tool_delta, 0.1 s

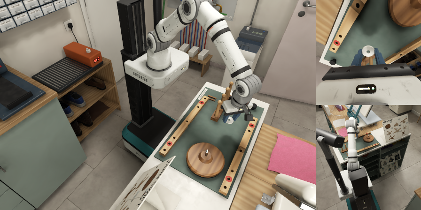R 308 706 606, -3 99 16, -98 0 -21, 36. Base. Camera 820, -1 71 70, 100 2 0

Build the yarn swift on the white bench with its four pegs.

R537540486502501517464 B500500500
